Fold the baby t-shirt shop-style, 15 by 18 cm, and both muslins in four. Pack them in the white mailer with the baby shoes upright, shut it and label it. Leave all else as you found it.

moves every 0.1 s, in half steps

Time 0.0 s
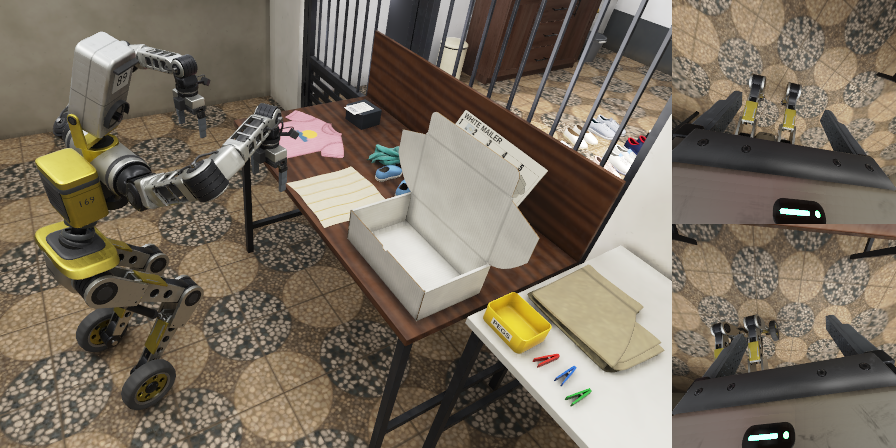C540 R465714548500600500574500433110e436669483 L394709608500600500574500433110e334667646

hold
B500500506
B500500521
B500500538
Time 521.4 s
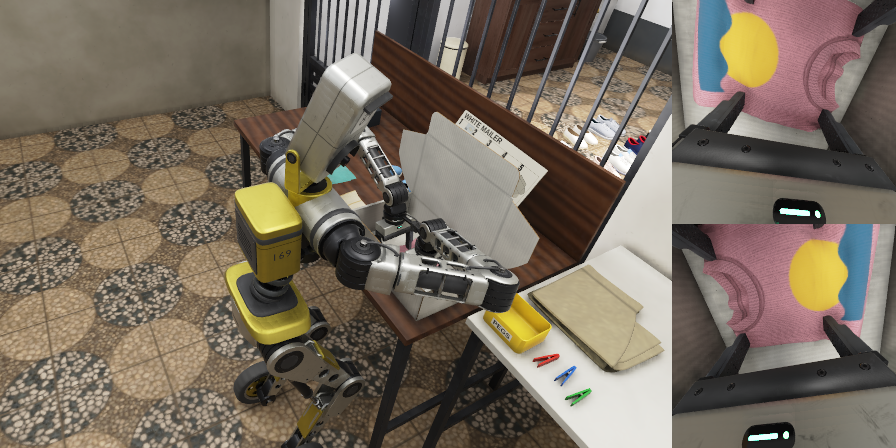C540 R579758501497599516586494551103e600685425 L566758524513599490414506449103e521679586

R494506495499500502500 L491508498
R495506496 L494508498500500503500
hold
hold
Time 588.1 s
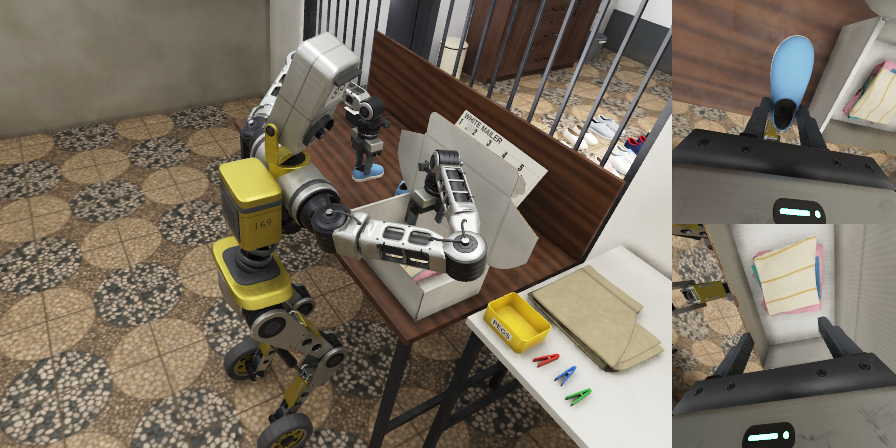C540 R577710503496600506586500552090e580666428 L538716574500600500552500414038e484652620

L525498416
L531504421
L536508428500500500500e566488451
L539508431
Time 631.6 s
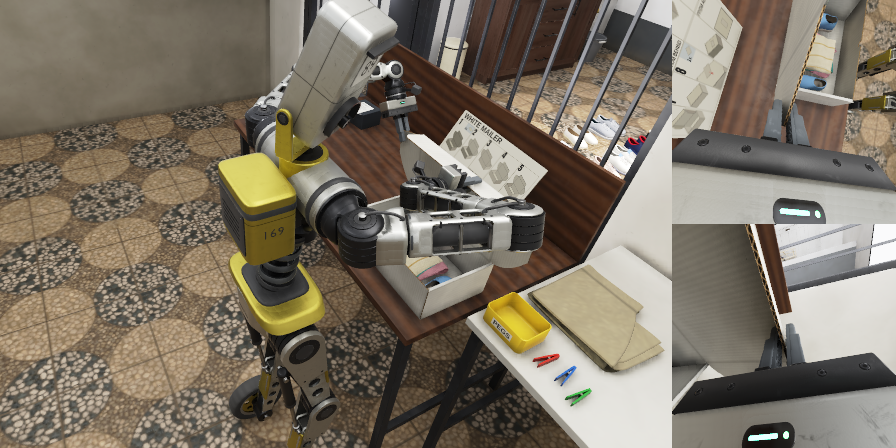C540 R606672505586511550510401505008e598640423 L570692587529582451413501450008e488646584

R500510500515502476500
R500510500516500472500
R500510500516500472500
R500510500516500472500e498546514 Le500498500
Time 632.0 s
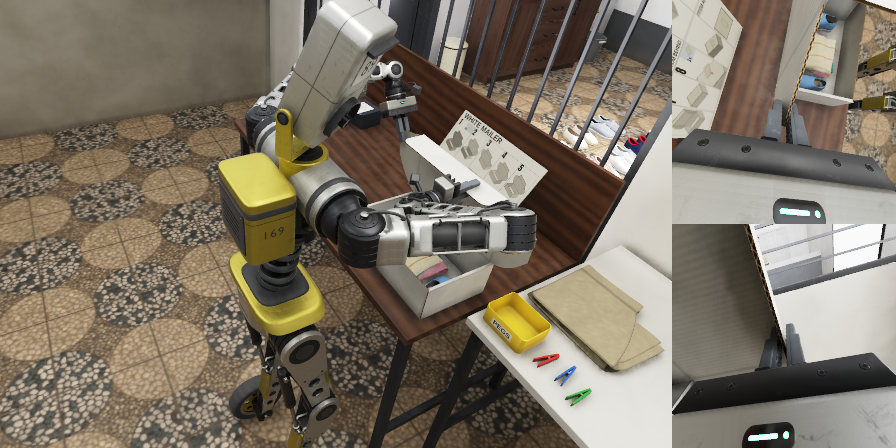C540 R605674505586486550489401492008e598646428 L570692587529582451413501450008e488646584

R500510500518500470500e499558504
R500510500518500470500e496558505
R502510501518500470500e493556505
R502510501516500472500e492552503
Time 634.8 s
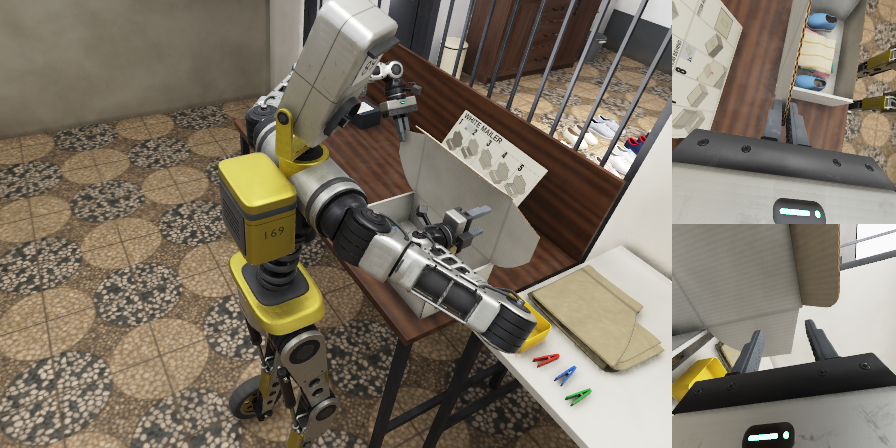C540 R609683480583505556504400502057e589666386 L570692587529582451413501450008e488645584

R547510464488490524500
R537494466488486526500
R532486467488486529500
R530486465489486531500
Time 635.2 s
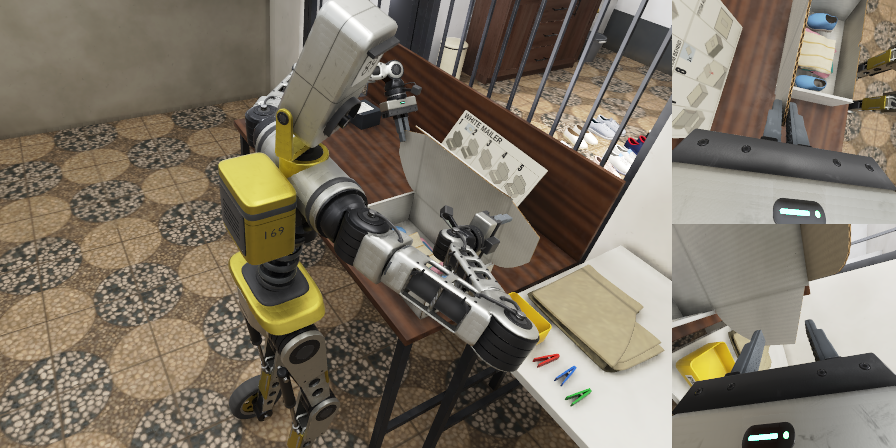C540 R616683473576524561521403511057e581654369 L570692587529582451413501450008e488645584

R530486465489484531500
R529486467488484529500
R526486470489486528500
R523486470491486526500
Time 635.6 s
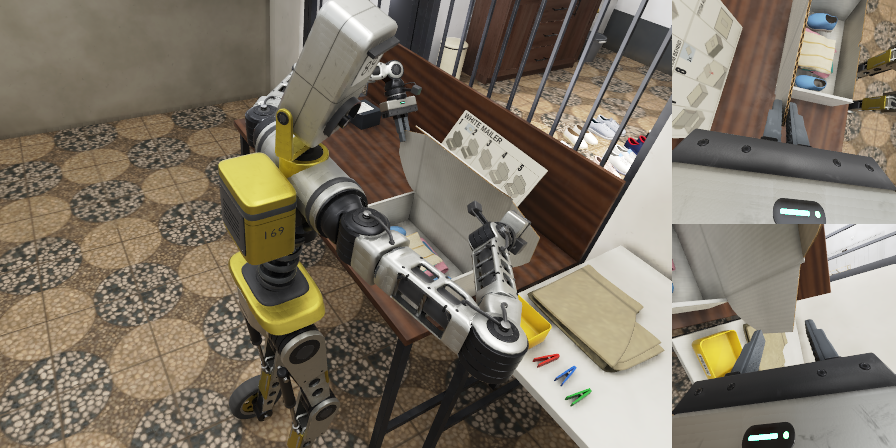C540 R624679465560546566541412524057e572648360 L570692587529582451413501450008e488645584

R521488476493488526500
R519492487495490527500
R515496495494492529500
R514496496491492529500
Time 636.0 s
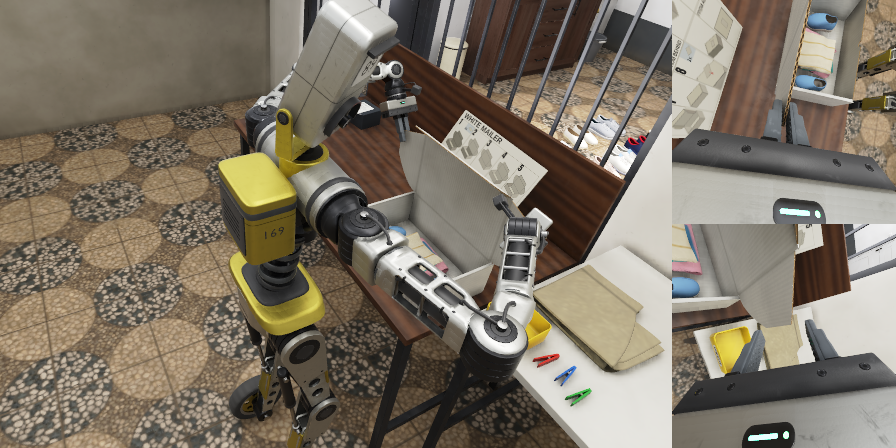C540 R627677462546558567554422530057e572647359 L570692587529582451413501450008e488645584

R512494495492492528500
R512494495494492529500
R514494493494492529500
R515494495494492529500
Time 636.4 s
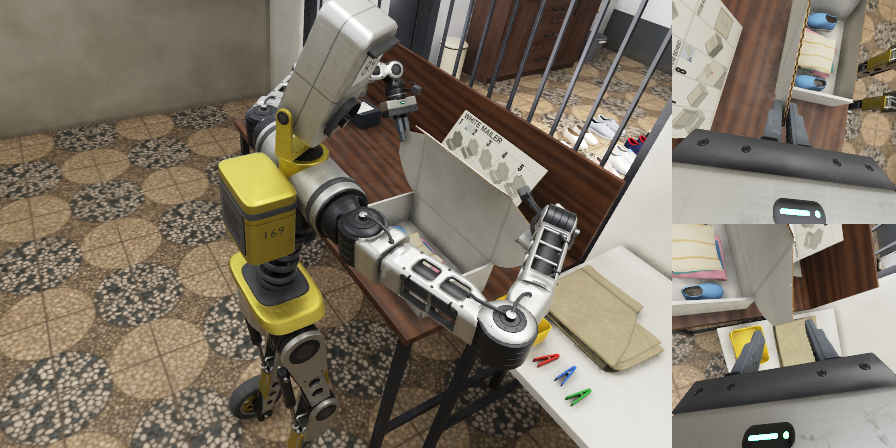C540 R631675460526571566569439539057e576645364 L570692587529582451413501450008e488645584

R515492495494492529500e525486527
R514492493492492528500e526484531
R514496499492494528500e528486535
R516506509491496532500
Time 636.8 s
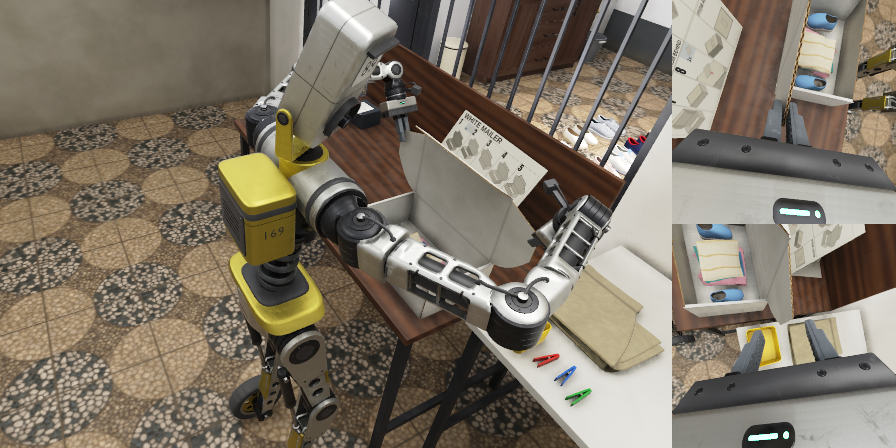C540 R634674460506578562578457546057e583642371 L570692587529582451413501450008e488646584

R519512514490498533500
R518512516490498533500
R517510514488498532500
R517510514488498532500
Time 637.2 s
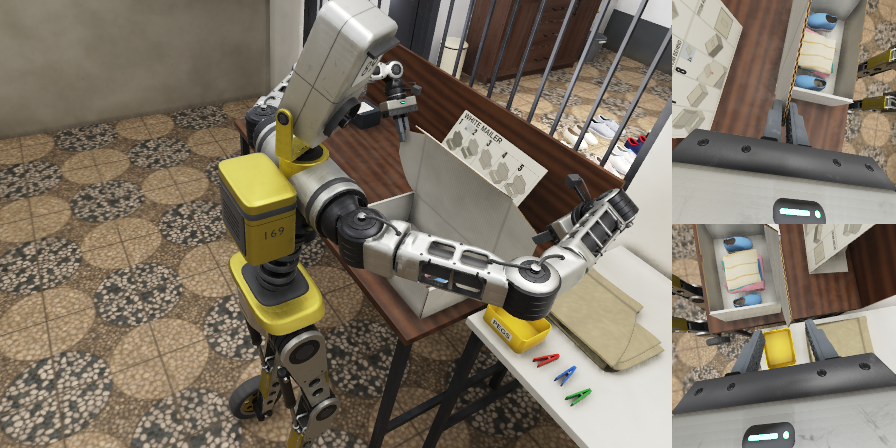C540 R638676463484582555585482550057e591641385 L570692587529582451414501450008e488645584

R514508512493500523500
R506504505496500510500
hold
hold
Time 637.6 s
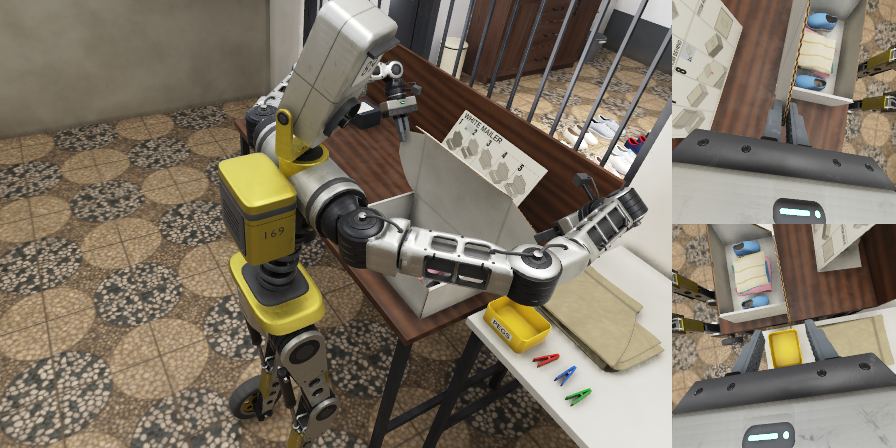C540 R639677464477582553586491551057e594640392 L570692587529582451414501450008e488645584

hold
R501514511500502500488
R500528521499502502477
R498534527499500504500
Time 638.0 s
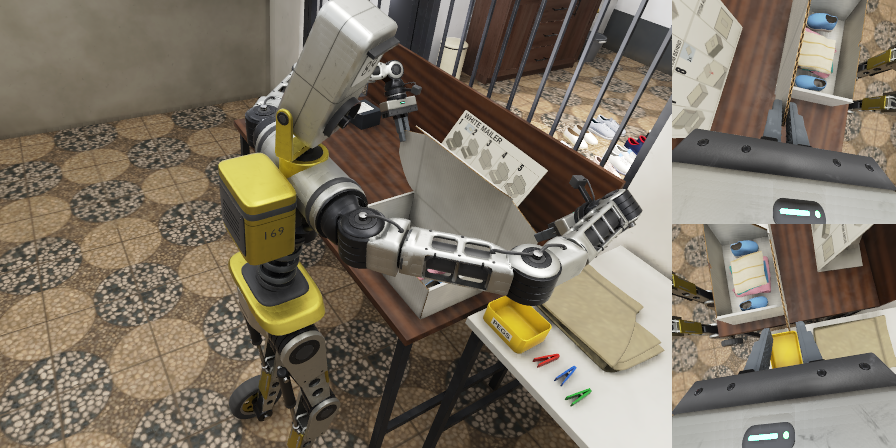C540 R639681467477582553586492550034e595642393 L570692587529582451413501450008e488646584

R496534526498500506493
R495534524
R492536522500500500493e503508508
R489536522e502508504
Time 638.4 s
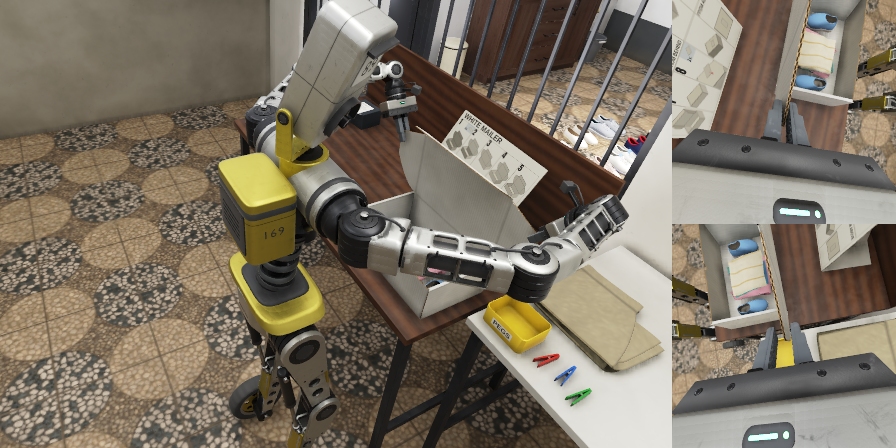C540 R638689473475582552586494550020e596644397 L570692587529582451413501450008e488645584

R490532521e503506508
R494520513e500506503
hold
hold
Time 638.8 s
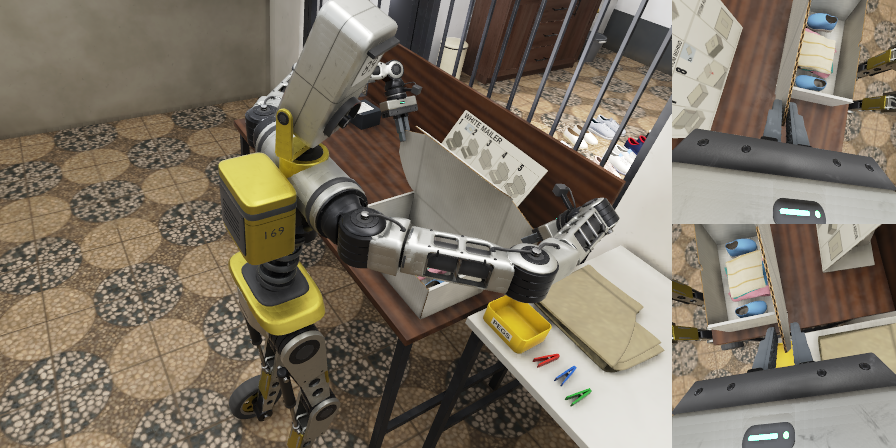C540 R636692475476582552586494550020e596645398 L570692587529582451413501450008e488645584

R501500498500500500489
R500500500
hold
hold
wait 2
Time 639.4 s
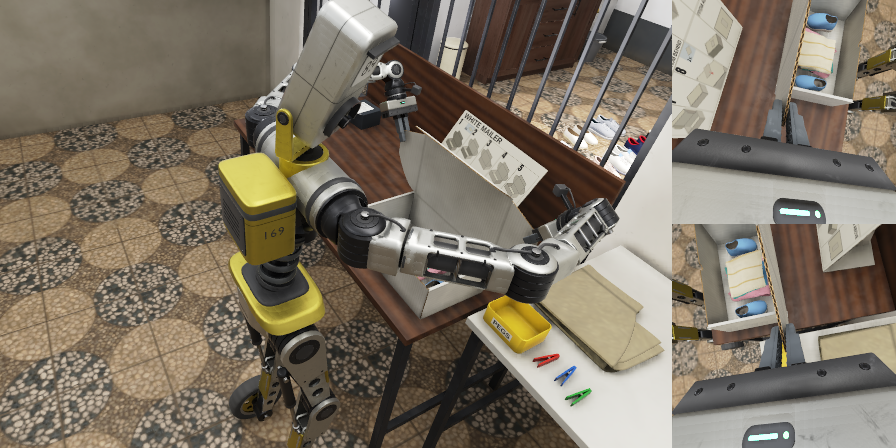C540 R636692475476582552586494550008e596645398 L570692587529582451413501450008e488645584

R498500499500514500500 L504500501502486494500
R497500497502528501500 L506500502505472491500
R490500494502534501500 L494500498504466493500
R484500491502536501500 L485500490501464496500
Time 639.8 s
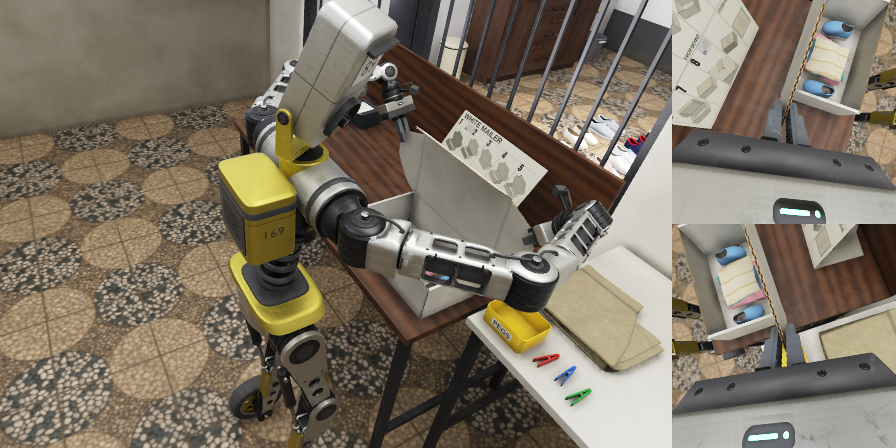C540 R636692475482581556592494538008e594645391 L571692587539582457421505439008e480646586

R478502492502536501500 L481500486497464497500
R475502492502536501500 L480500483497464497500
R474502493502536501500 L483500480498464499500
R473500495502536501500 L483500477498464499500
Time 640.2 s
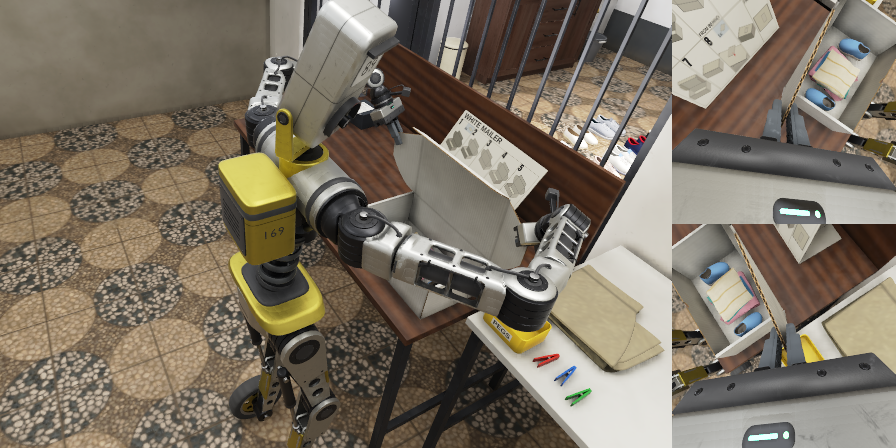C540 R631693472500581559599494508009e589644381 L566693584552581471444506417009e467645587

R472500499503536503500e481486470 L484500476496464499500
R473502501504538501500 L487500475496464499500
R473502503503538500500 L490502475498464499500
R473502503502536501500 L491502474498464499500e479490497
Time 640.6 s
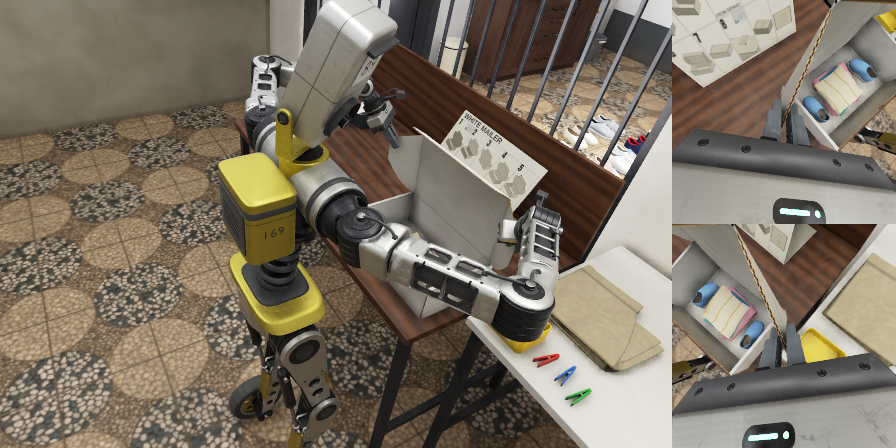C540 R625693472516579558598495480008e585643375 L563693579559579485468505405009e458644586

R474500506503536503500 L491500474497462500500
R476500506503534503500 L493500475497464500500
R486500504502522501500 L496500486498478499500
L498500496
